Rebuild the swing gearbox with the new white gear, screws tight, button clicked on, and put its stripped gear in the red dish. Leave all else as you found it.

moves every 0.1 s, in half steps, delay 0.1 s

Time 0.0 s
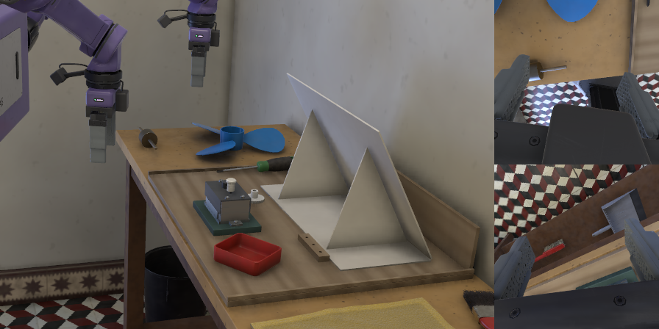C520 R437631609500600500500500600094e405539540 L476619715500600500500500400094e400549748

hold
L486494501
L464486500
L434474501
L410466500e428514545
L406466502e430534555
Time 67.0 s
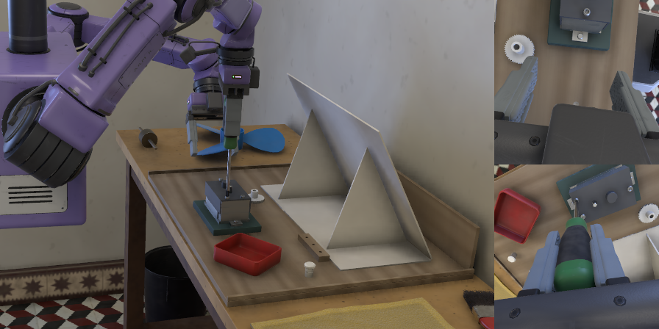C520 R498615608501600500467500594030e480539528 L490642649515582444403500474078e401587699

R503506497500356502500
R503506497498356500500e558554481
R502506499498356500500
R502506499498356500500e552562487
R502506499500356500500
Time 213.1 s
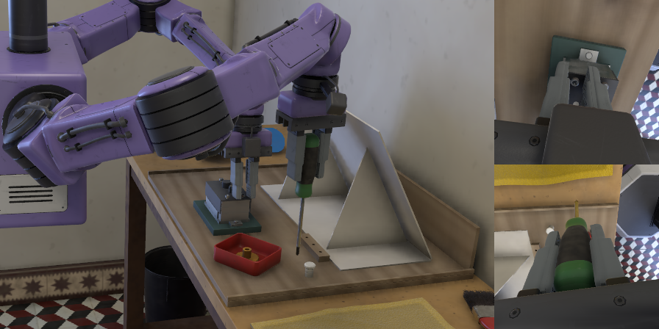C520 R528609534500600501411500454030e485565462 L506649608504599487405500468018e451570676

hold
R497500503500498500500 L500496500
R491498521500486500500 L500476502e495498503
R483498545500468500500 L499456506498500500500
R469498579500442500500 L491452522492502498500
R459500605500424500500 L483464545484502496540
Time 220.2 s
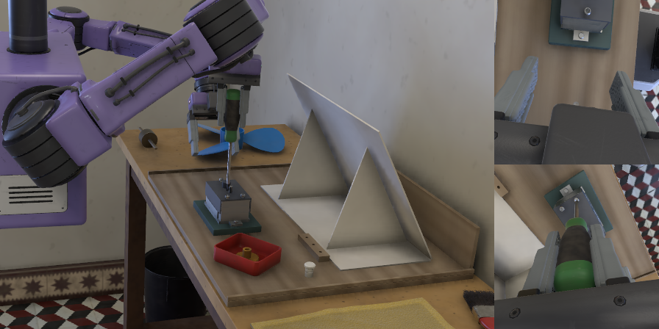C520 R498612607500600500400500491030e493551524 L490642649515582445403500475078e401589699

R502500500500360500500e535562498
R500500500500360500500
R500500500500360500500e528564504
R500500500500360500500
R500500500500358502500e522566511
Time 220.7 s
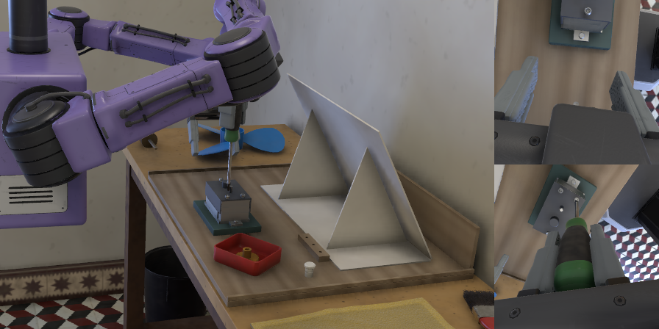C520 R498612607500600500459500409030e501564524 L490642649515582445403500475078e401589699

R500500500500358502500
R500502502500360500500e515566516
R500502502502360500500
R498502501500360500500e507566522
R498502500500358500500e504552517
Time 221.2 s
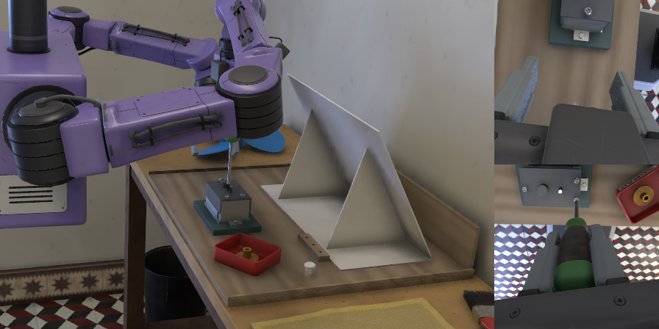C520 R499612608499600500561500420030e504578527 L491642649515582445403500475078e401589699

R498504500500360500500e502532511
R500502500500360500500e501516506
R498502500500360500500e500504500
R498500500500358500500e500506500
R498502500500366500500
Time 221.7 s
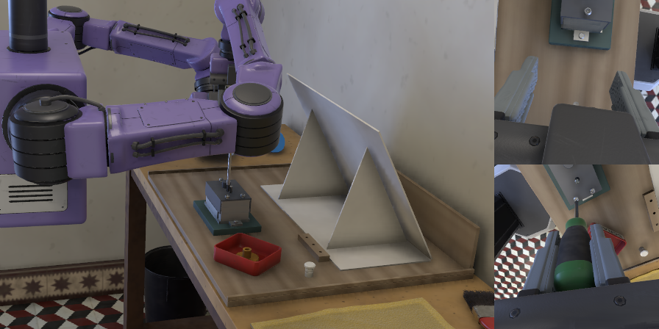C520 R498613608500600499599500515030e505585529 L490642649515582445403500475078e401589699

R500500500500406502500
R500502500500452502500
R500500500
hold
hold
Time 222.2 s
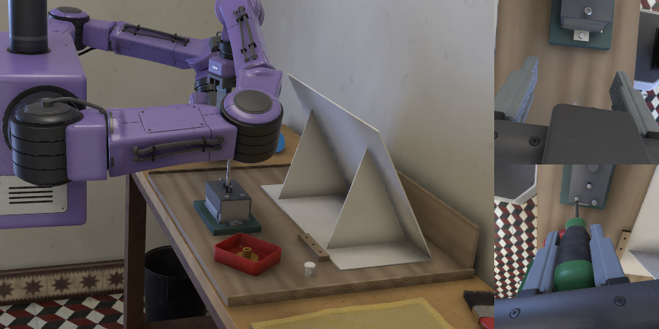C520 R498613608500600499578501562030e505588530 L491642649515582445403500475078e401589699

hold
R500500500500500498500
R500504500
R500512500
R500518500500508500500
R500516500500548500500
R500508500502594500500e502472484
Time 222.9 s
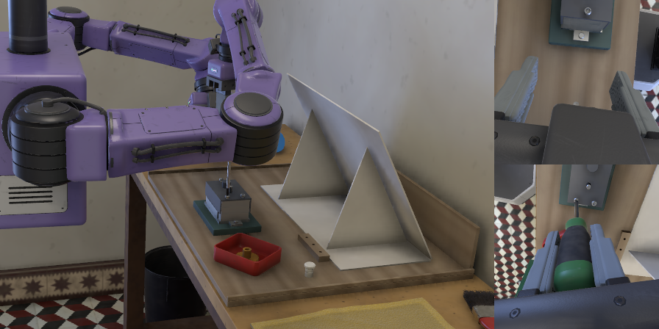C520 R498615608500600499580500561030e505589530 L490642649515582445403500475078e401589699

R500504500502630500500e501454478
R502504500502642500500
R502504500500644500500e496442483
R502504500500644500500
R502504500500644500500e490446489
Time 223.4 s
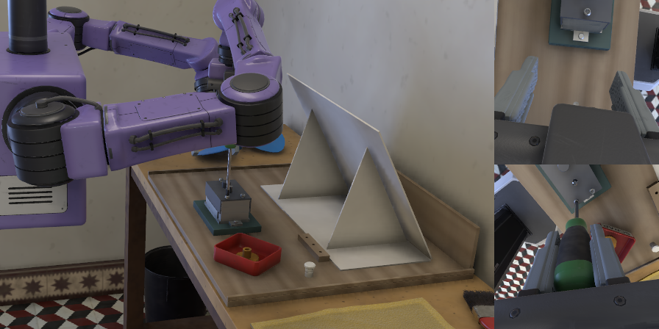C520 R498615608500600500598500480030e505580526 L490642649515582445403500475078e401589699

R502504500500644500500
R502504499500644502500
R500504498500644500500e479438491
R500504498500644500500
R500504500500644500500
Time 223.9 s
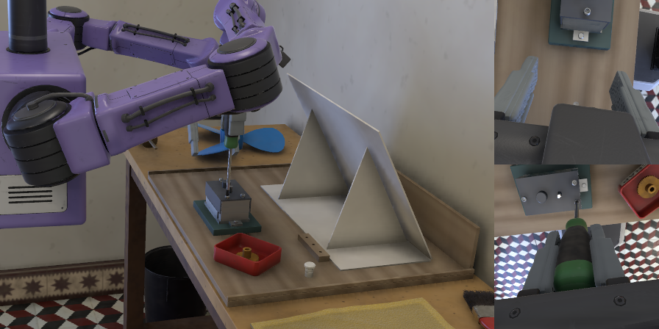C520 R499615607500600501528501404030e502566524 L490642649515582445403500475078e401589699

R500504500500644502500e469440499
R500504500500644500500
R500504500500642500500e464446504
R500504500500642500500
R500504500500642500500e457448510
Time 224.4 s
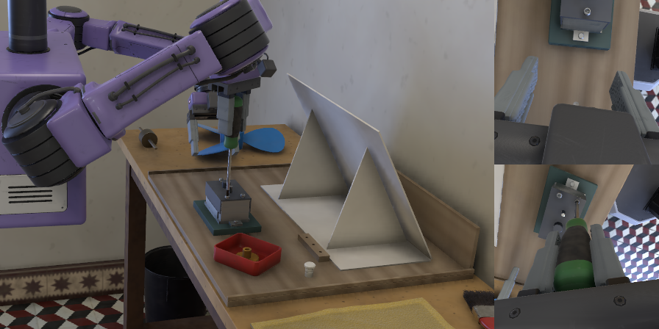C520 R498615607500600501422501438030e493551524 L490642649515582445403500475078e401589699

R500504502500644500500
R500504502500644500500
R500504502500644500500e444452520
R500504502500644498500
R500504502500642498500
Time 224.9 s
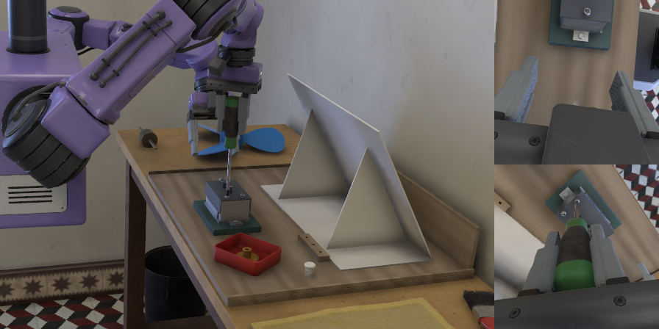C520 R498615607500600500405500530030e484541527 L490642649515582445403500475078e401589699

R500504502500642498500e438464529
R500504502500642498500
R500504500500644500500
R502504500500644500500e453482526
R502504500500644498500e474492516
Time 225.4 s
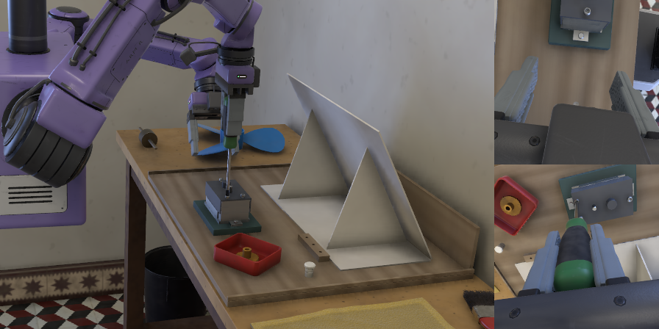C520 R498615607500600500482500598030e470534533 L490642649515582445403500475078e401589699

R502504500500642498500e490498508
R502504500500642498500e492498506
R502502500500632500500e483496510
R502490500500586500500
R500476500500524498500
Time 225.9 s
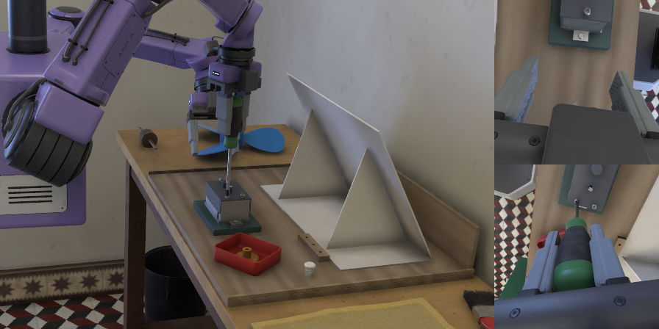C520 R498615608500600500578500563030e467533535 L490642649515582445403500475078e401589699

R498476500499452498500
R496484499499400498500e541510473
R499496498498370500500e563522467
R502500499500360500500
R502500499500360502500
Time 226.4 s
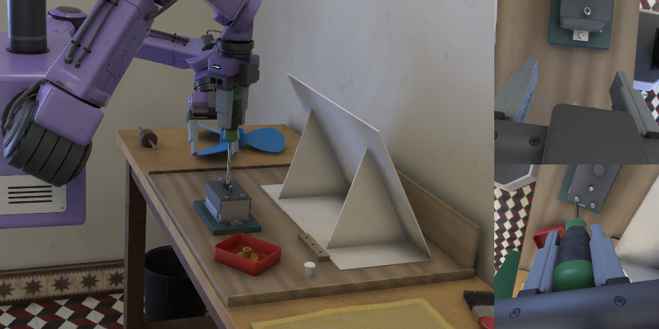C520 R498612608501600500546500589030e473535530 L490642649515582445403500475078e401589699

R498500500500360502500
R498500500500360500500
R499500498500358500500
R500500498500358500500e554544480
R500500498498360500500
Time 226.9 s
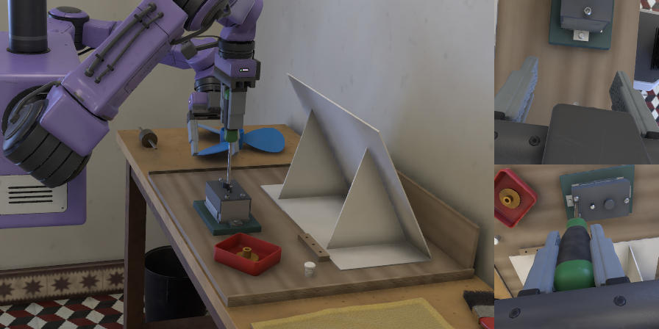C520 R498612608501600501454500589030e483540526 L490642649515582445403500475078e401589699

R500500500500360500500e553554486
R500500500500360500500
R500498500500360500500e548560489
R502500499500360498500
R502500500500360498500e540562497
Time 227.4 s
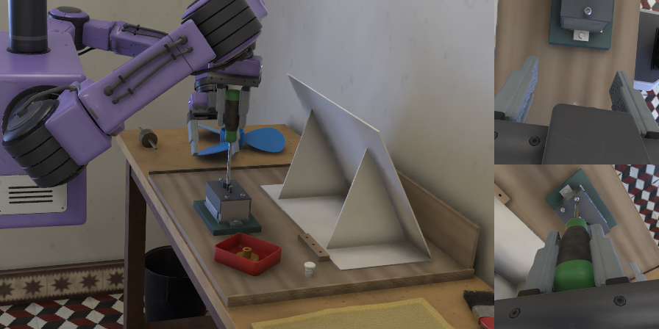C520 R498612607500600500400500502030e494551523 L490642649515582445403500475078e401589699

R500500500500358500500
R500500500498358500500e530562505
R500500500500358500500
R500500500500360500500e524566510
R500500500500360500500
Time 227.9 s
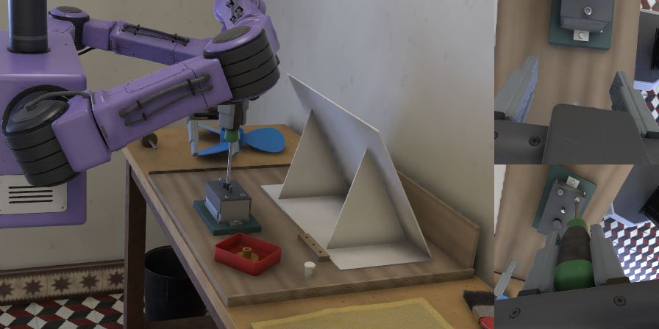C520 R498612607500600501460500408030e502567524 L490642649515582445403500475078e401589699

R500500500500360498500e517564514
R500502502500360498500
R498502501500360500500e510566517
R498502501500358500500
R500502500500358500500
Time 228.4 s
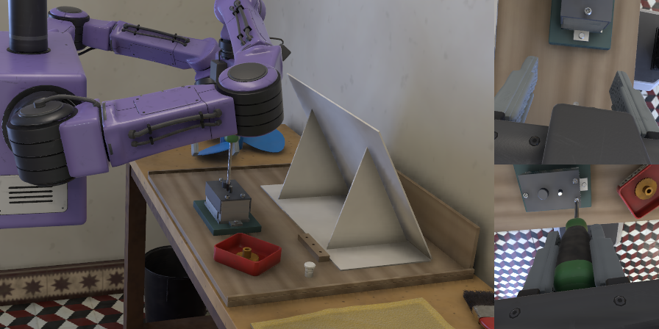C520 R499612608500600500552500414030e505578526 L491642649515582445403500475078e401589699

R500502500500360498500e502532511
R498502500500360500500e500516508
R498502500500360500500e500502500
R498502500498358500500e499506504
R498502500500366498500
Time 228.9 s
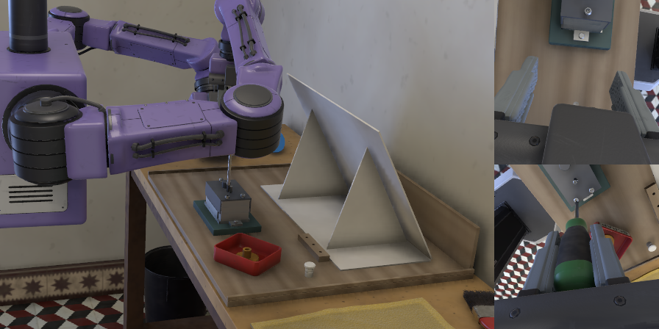C520 R498613608500600500600500504030e505586529 L491642649515582445403500475078e401589699

R498500500500406500500
R500500500500452500500
R500500500
hold
hold
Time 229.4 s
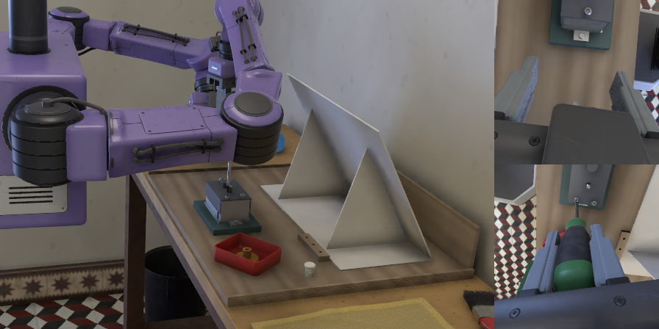C520 R498613608500600500578500563030e505589530 L491642649515582445403500475078e401589699

R500502500
R500504500
R498512500500500502500
R498518500500508502500
R500516500500548502500
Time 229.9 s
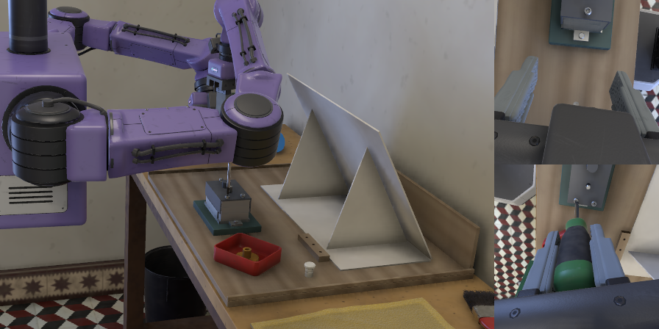C520 R498614608500600500578500562030e505590530 L491642649515582445403500475078e401589699

R502508499500594500500
R502504499500630500500e501448478
R502504499500642500500
R502504500498644501500e495444487
R502504500498644501500
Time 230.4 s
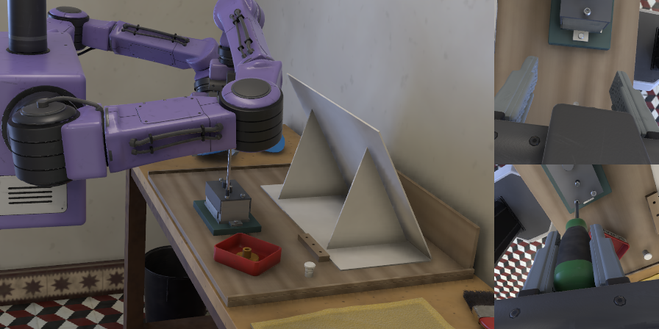C520 R498615608500600501600500491030e505583527 L490642649515582445403500475078e401589699

R500504500498644501500
R500504498500646500500e487438487
R500504498500646500500
R500504498500644502500
R500504500500644502500e475438494
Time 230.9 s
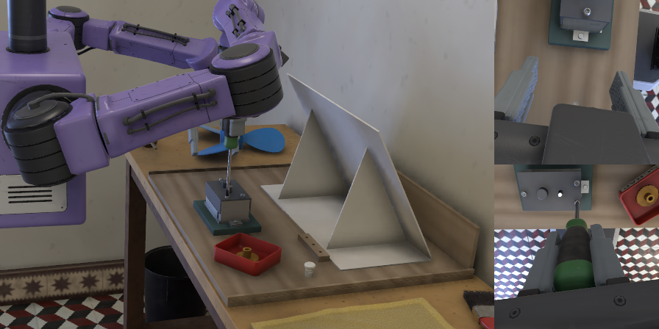C520 R498615607501600501539501408030e503569524 L490642649515582445403500475078e401589699

R500504500500644502500
R498504500500644502500e470444503
R498504500500644502500
R498504500500644500500e464444506
R498504500500644500500
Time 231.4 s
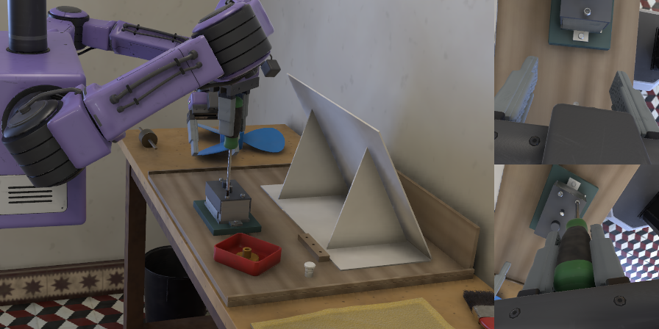C520 R498616607501600501437501423030e497556523 L490642649515582445403500475078e401589699

R498504500500644500500
R500504500500644502500e451448517
R500504502500644500500
R500504502500642500500e448456523
R498504501500642500500
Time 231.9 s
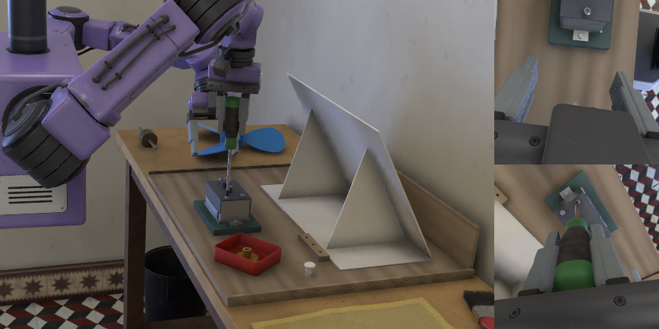C520 R498616607500600500402500520030e486544526 L490642649515582445403500475078e401589699

R500504502500642500500
R500504502500644500500e439466531
R500504502500644500500
R500504502500644500500
R500504502500644498500e452482528
